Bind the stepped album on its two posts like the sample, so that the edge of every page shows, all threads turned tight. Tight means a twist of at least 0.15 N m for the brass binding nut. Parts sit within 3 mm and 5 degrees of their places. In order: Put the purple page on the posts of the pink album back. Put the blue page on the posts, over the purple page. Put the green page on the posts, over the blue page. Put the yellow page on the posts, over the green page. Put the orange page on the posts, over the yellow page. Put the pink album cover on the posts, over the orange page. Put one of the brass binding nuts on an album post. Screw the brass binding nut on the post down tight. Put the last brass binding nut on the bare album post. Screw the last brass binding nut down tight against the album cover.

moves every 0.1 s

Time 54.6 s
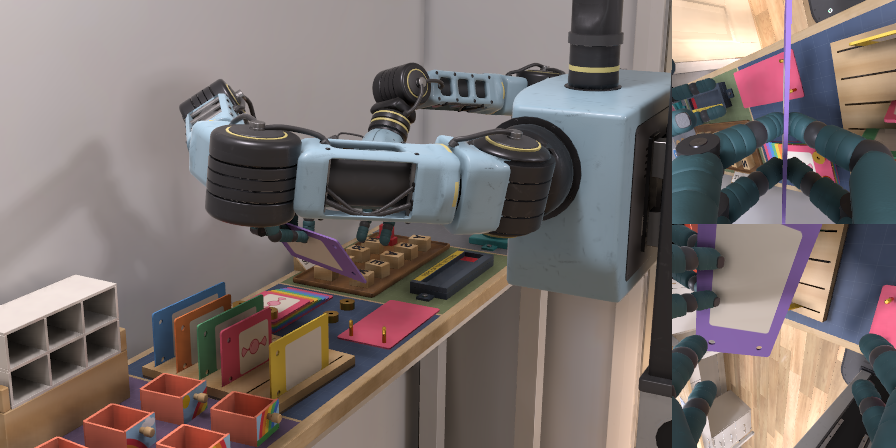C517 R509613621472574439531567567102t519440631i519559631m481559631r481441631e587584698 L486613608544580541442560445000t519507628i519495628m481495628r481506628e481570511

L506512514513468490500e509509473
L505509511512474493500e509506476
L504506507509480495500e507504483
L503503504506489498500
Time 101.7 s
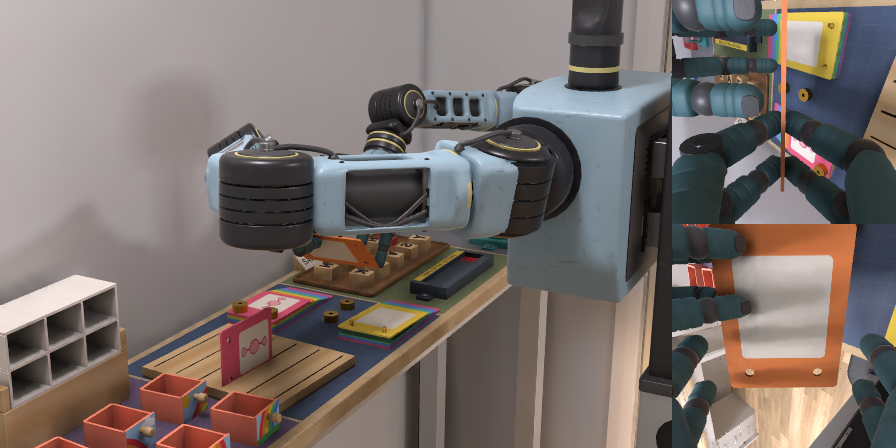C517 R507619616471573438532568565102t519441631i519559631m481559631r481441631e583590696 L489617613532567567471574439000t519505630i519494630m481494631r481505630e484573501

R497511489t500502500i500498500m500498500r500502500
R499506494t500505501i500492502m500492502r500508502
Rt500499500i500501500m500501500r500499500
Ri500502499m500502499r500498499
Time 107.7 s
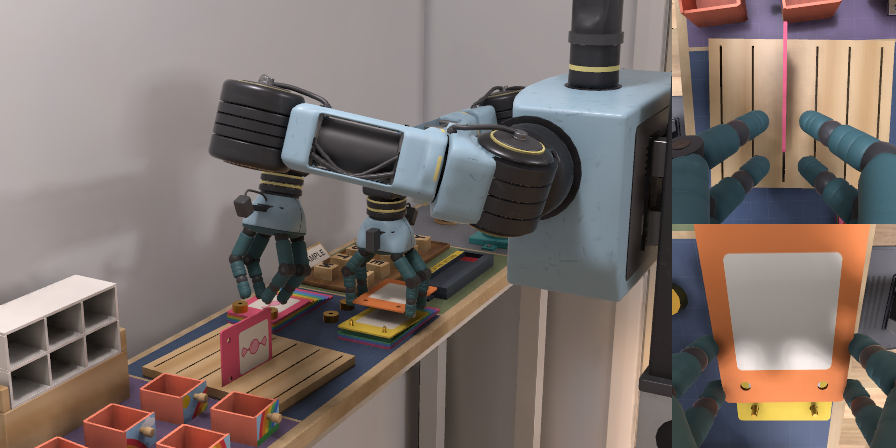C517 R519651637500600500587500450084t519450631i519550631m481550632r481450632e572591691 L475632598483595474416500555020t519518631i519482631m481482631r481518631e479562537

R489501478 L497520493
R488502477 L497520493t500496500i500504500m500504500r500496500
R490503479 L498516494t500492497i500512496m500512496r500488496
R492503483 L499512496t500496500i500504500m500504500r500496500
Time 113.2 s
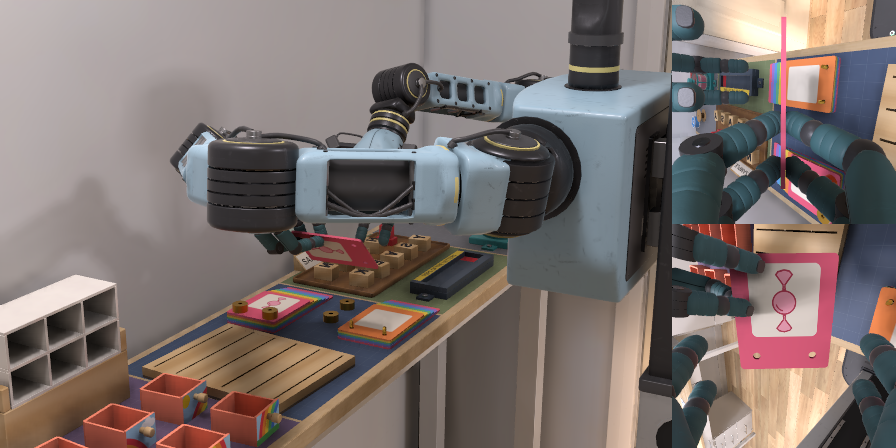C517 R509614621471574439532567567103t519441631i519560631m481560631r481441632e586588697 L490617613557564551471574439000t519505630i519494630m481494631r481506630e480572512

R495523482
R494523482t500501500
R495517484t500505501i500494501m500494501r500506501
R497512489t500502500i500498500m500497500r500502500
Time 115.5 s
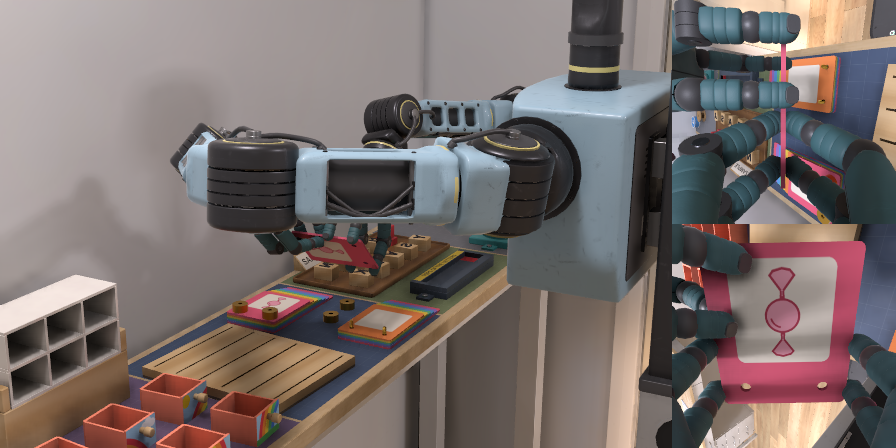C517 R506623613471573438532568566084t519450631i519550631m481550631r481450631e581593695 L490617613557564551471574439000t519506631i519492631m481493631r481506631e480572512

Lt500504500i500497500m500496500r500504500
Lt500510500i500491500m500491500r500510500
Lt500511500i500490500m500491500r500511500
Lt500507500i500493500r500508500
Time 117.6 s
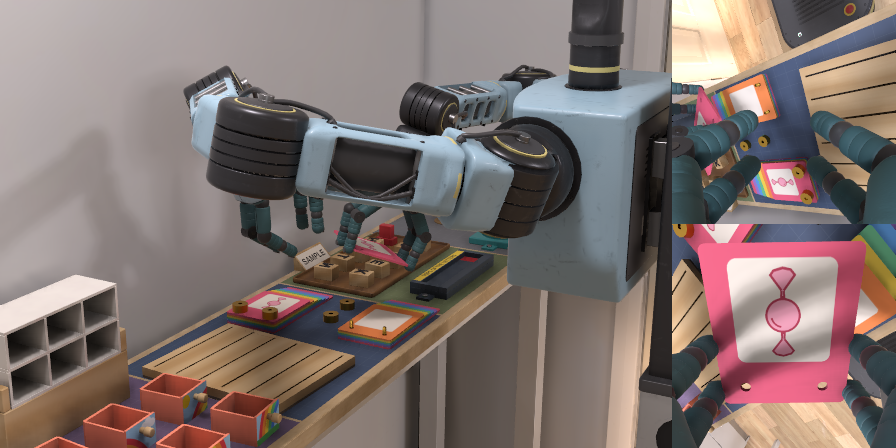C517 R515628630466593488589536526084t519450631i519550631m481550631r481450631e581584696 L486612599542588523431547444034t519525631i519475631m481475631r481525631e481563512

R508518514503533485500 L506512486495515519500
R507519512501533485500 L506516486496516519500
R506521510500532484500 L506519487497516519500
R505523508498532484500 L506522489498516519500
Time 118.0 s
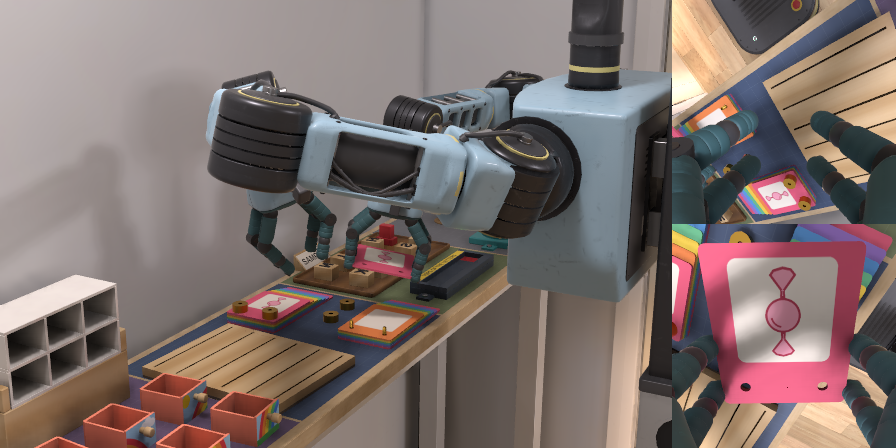C517 R518636635484599501597516485084t519450631i519550631m481550631r481450631e576586694 L487619594521597511412524459035t519525631i519475631m481475631r481525631e482561511

R503524507497532485500 L506526491498515519500
R503526505496531487500 L505530493499515519500
R502528504496524490500 L504530495500513516500
R502529502498514494500 L504525496500510511500
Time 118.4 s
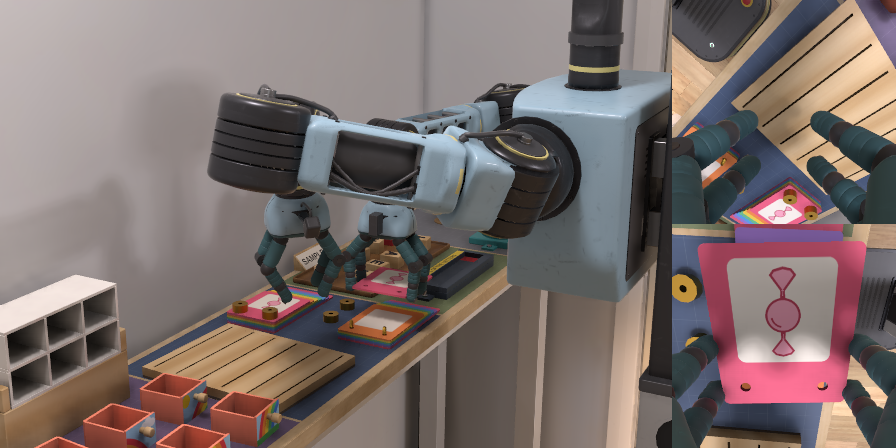C517 R519646637499600499588500452084t519450631i519550631m481550631r481450631e573590692 L488629591502600508403504475035t519525631i519475631m481475631r481525631e482561511

R501524501 L503517498500505506500e499500502
R501514500 L502509499500502503500
hold
hold
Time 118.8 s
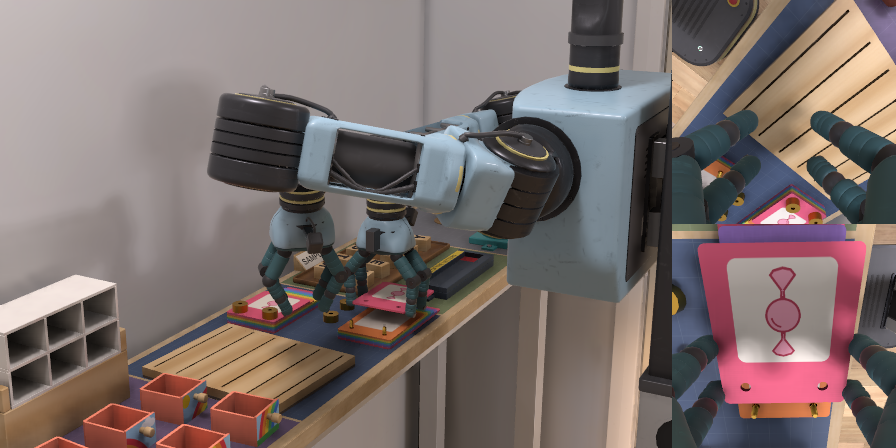C517 R519651637500600499587499450084t519450631i519550631m481550631r481450631e573593691 L488632591498600508402500478035t519525631i519475631m481475631r481525631e482561512

hold
R497500493
R493500486501500500500
R490501480
R489501478
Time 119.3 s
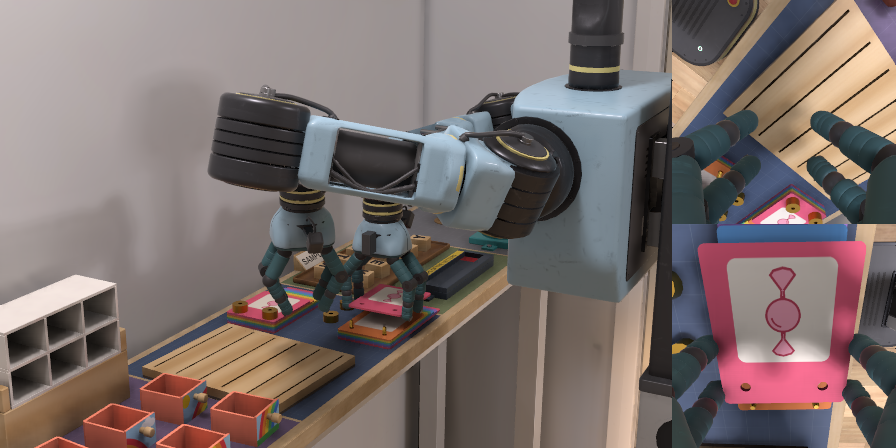C517 R517651634501600500587499450084t519450631i519550631m481550631r481450631e569594689 L488632591498600508402500478035t519525631i519475631m481475631r481525631e482561512

R490502480
R492503484
R496504490
R498504494
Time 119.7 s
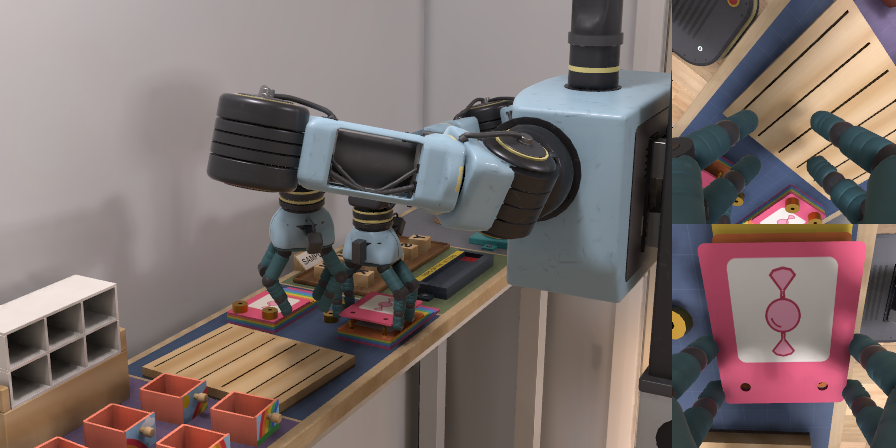C517 R513652628501600500587499450084t519450631i519550631m481550631r481450631e564595685 L488632591498600508402500478035t519525631i519475631m481475631r481525631e482561512

R500505498
R500505499
R501505500
R501504500
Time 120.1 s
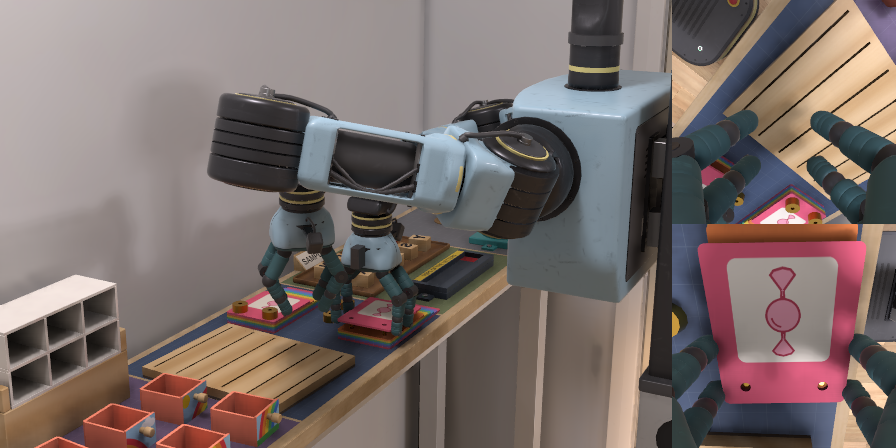C517 R513654627501600500587500450084t519450631i519550631m481550631r481450631e564596684 L488632591498600508402500478035t519525631i519475631m481475631r481525631e482561512

R501503500
hold
hold
hold
R502501500
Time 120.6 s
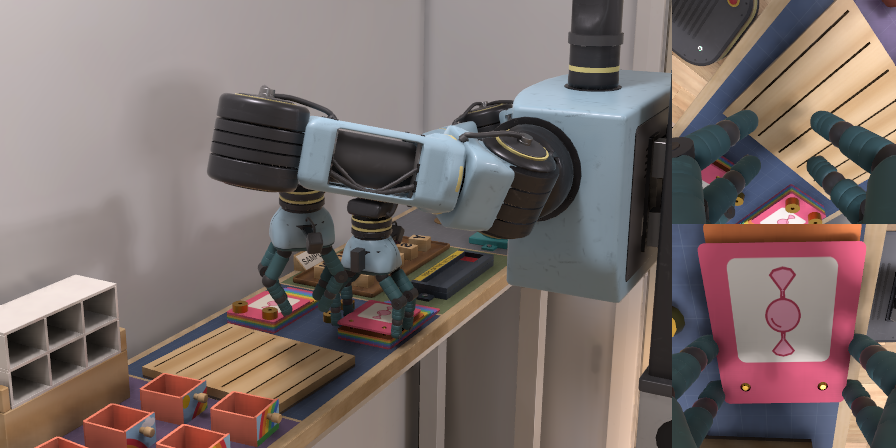C517 R513655627501600500587500450084t519450631i519550631m481550631r481450631e564596684 L488632591498600508402500478035t519525631i519475631m481475631r481525631e482561512

R502503500
R502505500
R501505500t500512501i500482501m500482501r500517501
Rt500504501i500494501m500494501r500506501
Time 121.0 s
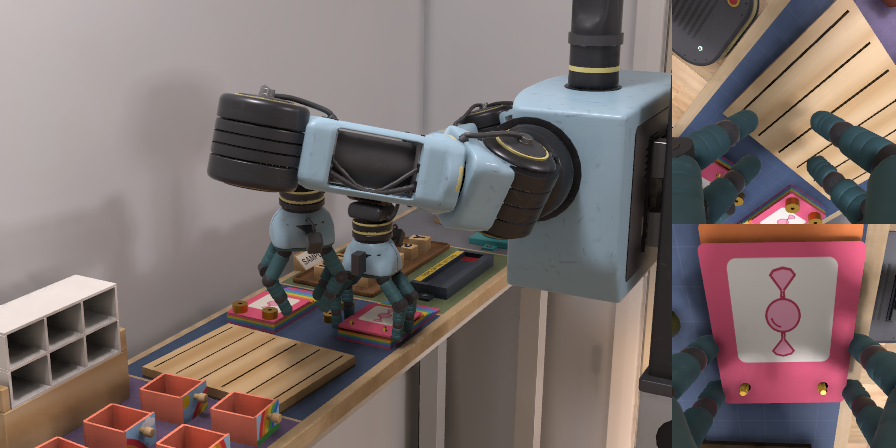C517 R513656627501600500587500450084t519450631i519550631m481550631r481450631e564597684 L488632591498600508402500478035t519525631i519475631m481475631r481525631e482561512

Rt500499500i500501500m500501500r500499500
Rt500497500i500503500m500503500r500497500
Rt500495500i500505500m500505500r500495500
R501500500t500495500i500505500m500505500r500494500
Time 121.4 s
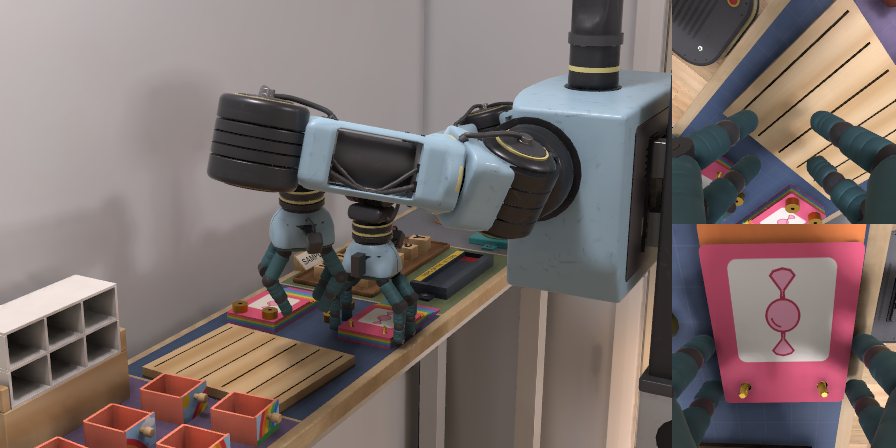C517 R513657627501600500587500450093t519445631i519554631m481554631r481446631e564597684 L488632591498600508402500478035t519525631i519475631m481475631r481525631e482561512

Rm500503500r500497500
Rt500499500
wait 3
R501498500
R501496500
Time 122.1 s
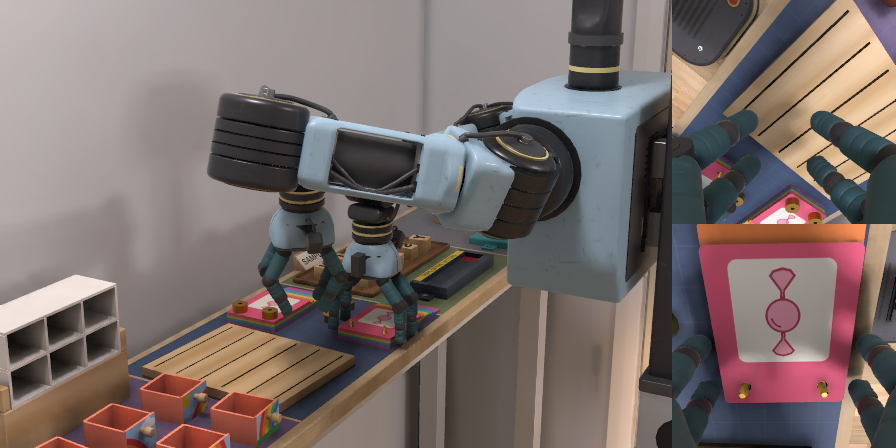C517 R513657627501600500587500450097t519443631i519557631m481556631r481443631e564597684 L488632591498600508402500478035t519525631i519475631m481475631r481525631e482561512

R501493500
R501489501
R500484502500499501500
R499480505499498501500t500506500i500495500m500495500r500505500
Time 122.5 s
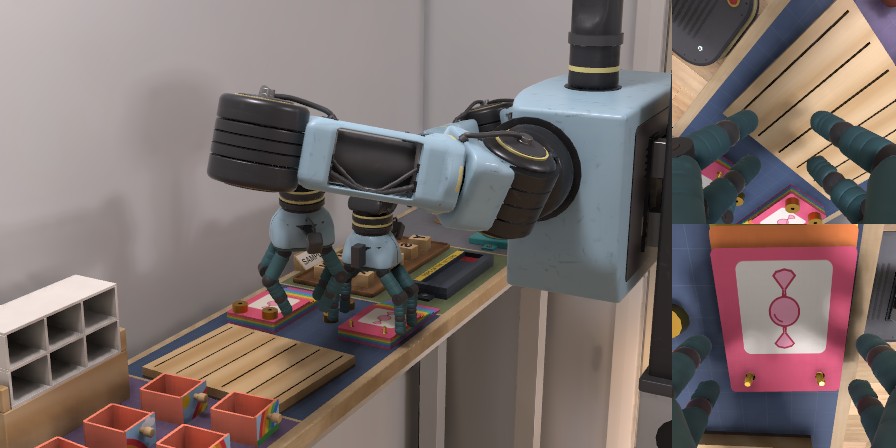C517 R513653628500600500587500451097t519443631i519557631m481556631r481444631e564596684 L488632591498600508402500478035t519525631i519475631m481475631r481525631e482561512

R498480509498497501500t500512500i500489500m500489500r500511500
R496482513498497501500t500512500i500489500m500489500r500511500
R495485516498497501500t500512500i500489500m500489500r500511500 L501499500
R493487519t500512500i500489500m500489500r500511500
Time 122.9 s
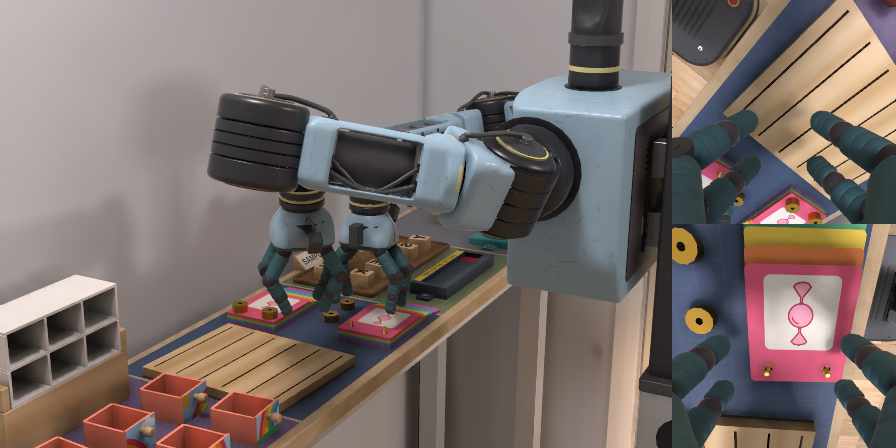C517 R511647632499600498589500454070t519458631i519545631m481544631r481456631e566593687 L488632591498600508402500478035t519525631i519475631m481475631r481525631e482561512

R493490520499498501500t500512500i500489500m500489500r500511500
R492493521499498501500t500512500i500489500m500489500r500511500
R492495522499498501500t500511500i500488500m500488500r500512500
R492497522499498501500t500505500i500489500m500489500r500511500
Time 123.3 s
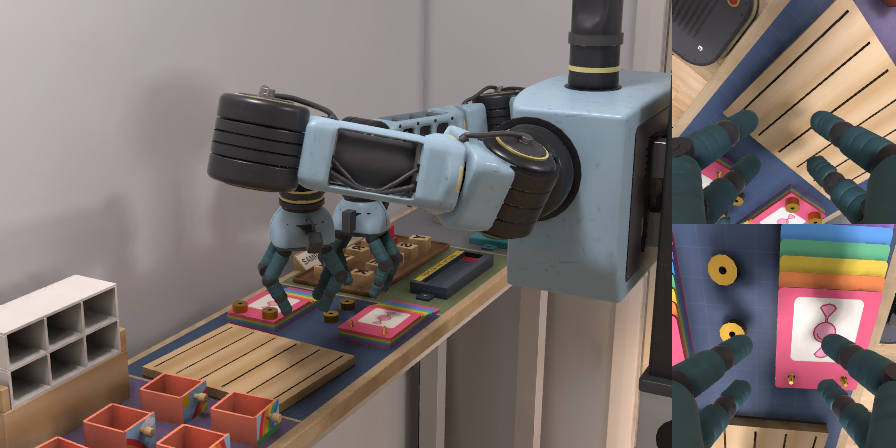C517 R508644640498600496590500456043t519473631i519531632m481531632r481469632e569591689 L488632591498600508402500478035t519525631i519475631m481475631r481525631e482561512

R492498522499498501500t500504500i500495500m500495500r500505500
R492499522499498501500t500501499i500498499r500502499
R492500522499498501500t500506499i500493498m500493498r500507498
R492502522499498501500t500501500i500499500m500498500r500502500
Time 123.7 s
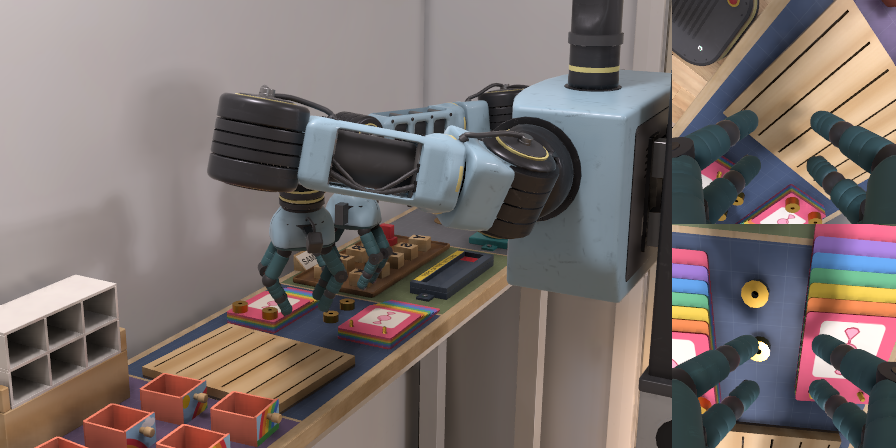C517 R505644647497600494591500458032t519477630i519525630m481525631r481475631e572590691 L488632591498600508402500478035t519525631i519475631m481475631r481525631e482561512

R492504521499498501500t500505499i500491498m500491498r500509498
R493505520498497501500t500498501i500500501m500501501r500499501
R495506515m500502500
R497507511i500503501
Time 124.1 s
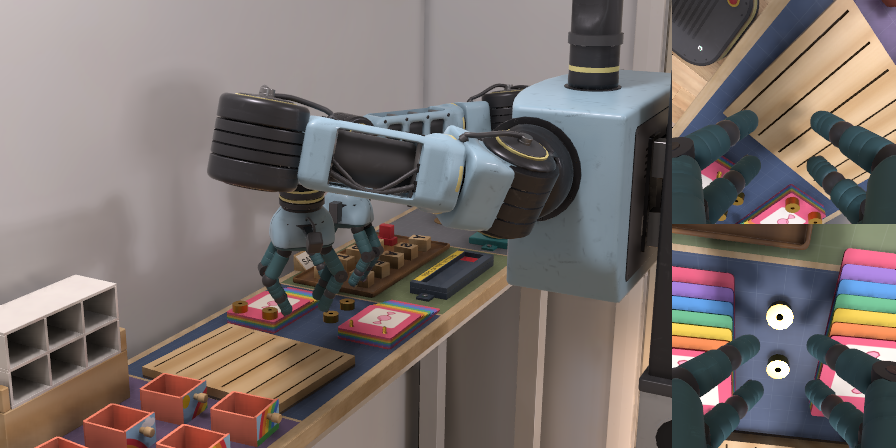C517 R503646653497600492592500461031t519476631i519523631m481523631r481477631e573591692 L488632591498600508402500478035t519525631i519475631m481475631r481525631e482561512

Rm500502500r500498500
hold
hold
hold
R501508498500499500500
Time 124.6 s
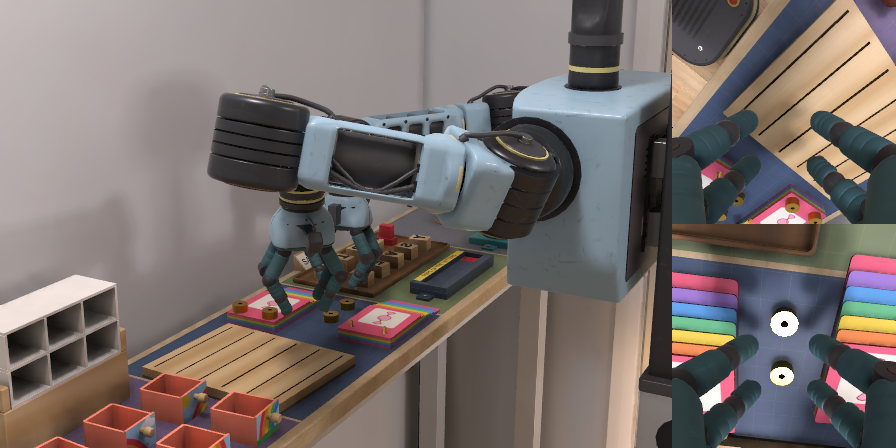C517 R502647655497600492592500461033t519475631i519525631m481525631r481475631e574591692 L488632591498600508402500478035t519525631i519475631m481475631r481525631e482561512

R501517497
R501523497
R501523499
R501519500
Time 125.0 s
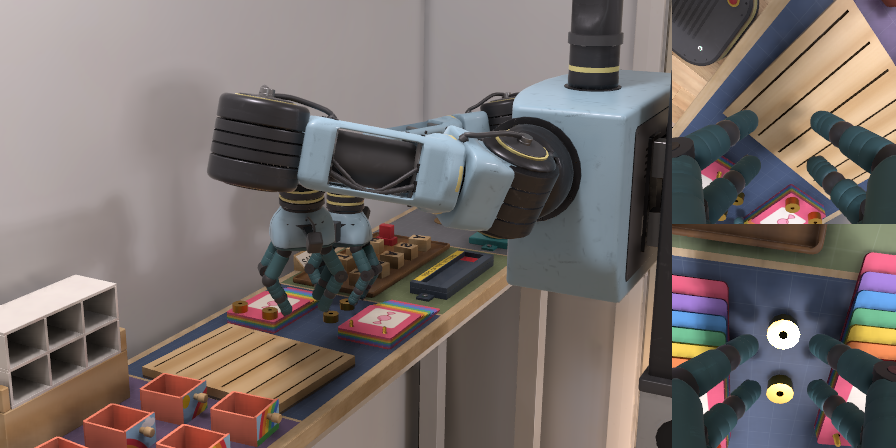C517 R502655654497600492592500462033t519475631i519525631m481525631r481475631e573594691 L488632591498600508402500478035t519525631i519475631m481475631r481525631e482561512

R501514500t500502500i500499500m500499500r500501500e500502499
R501509499t500505499i500493499m500494499r500506499
R501505499t500501500i500499500m500499500r500501500
Rm500499500r500501500
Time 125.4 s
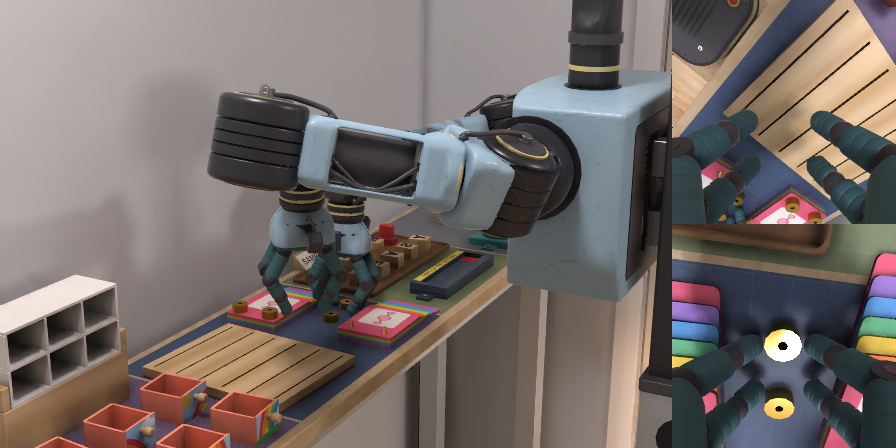C517 R502658654497600492592500462028t519478631i519522631m481522631r481478631e573595691 L488632591498600508402500478035t519525631i519475631m481475631r481525631e482561512

Ri500502500
Rt500505500i500495500m500496500r500504500
Ri500495500
Rt500506499i500495500m500496500r500504500
Rt500501500i500499500m500496500r500504500
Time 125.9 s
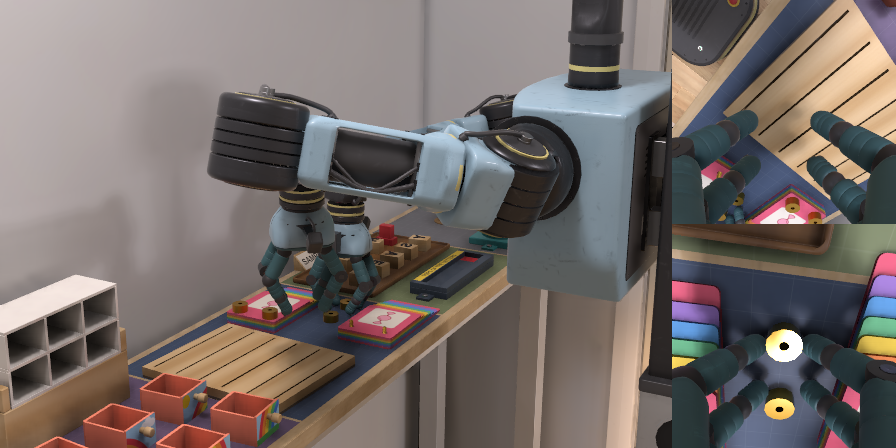C517 R502658654497600492592500462022t519481631i519520631m481519631r481481631e573595691 L488632591498600508402500478035t519525631i519475631m481475631r481525631e482561512

Rt500502499i500497499m500498500r500502500
Rt500507498i500490497m500492498r500508498
Rt500511496i500483494m500487495r500513495
Rt500512496i500481493m500486494r500515494
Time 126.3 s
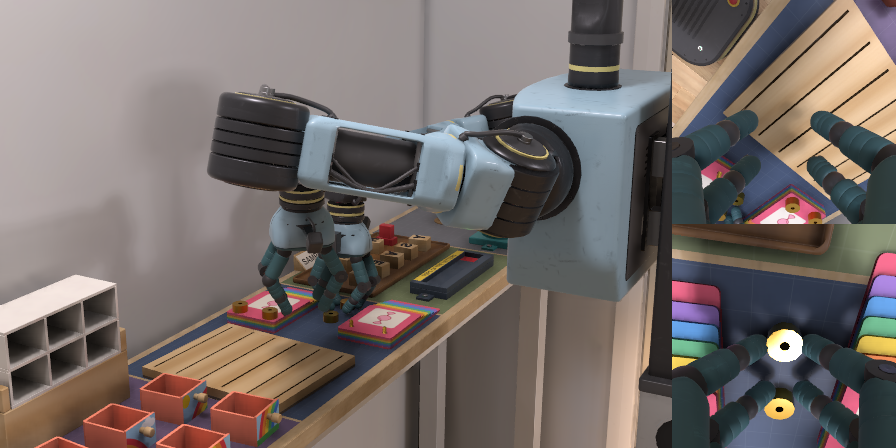C517 R502658654497600492592500462020t519483631i519519631m481512629r481488629e573595690 L488632591498600508402500478035t519525631i519475631m481475631r481525631e482561512

Rt500513495i500480492m500489495r500511495
hold
Rm500495498r500505498
Rt500512496
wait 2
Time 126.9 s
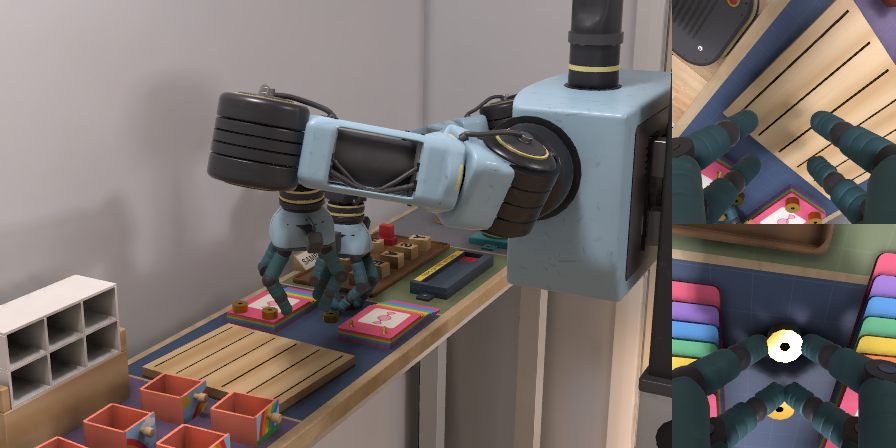C517 R502658654497600492592500462019t519483631i519518631m481506627r481494627e573595690 L488632591498600508402500478035t519525631i519475631m481475631r481525631e482561512

R502486497500499501500
R504473492500498501500
R509464475500496500500
R515465457500495500500
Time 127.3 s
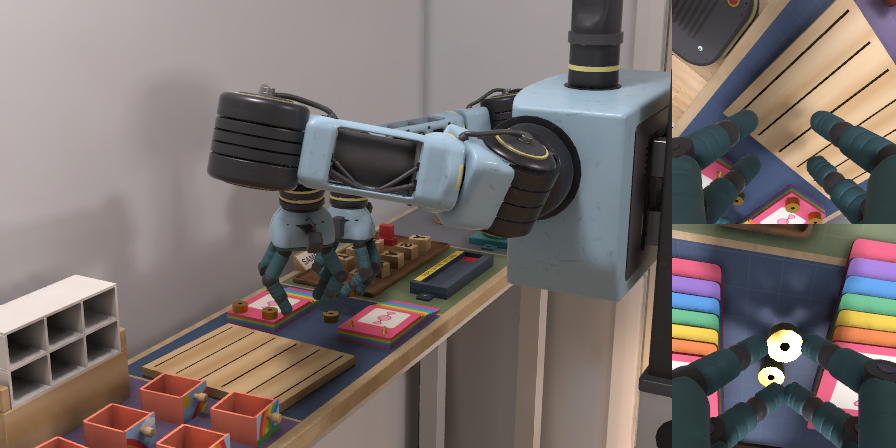C517 R503651651496600492593501464019t519483631i519518631m481506627r481494627e573592691 L488632591498600508402500478035t519525631i519475631m481475631r481525631e482561512

R520473441500495500500
R522482433500495500500
R524493430500495499500
R524501432499495499500
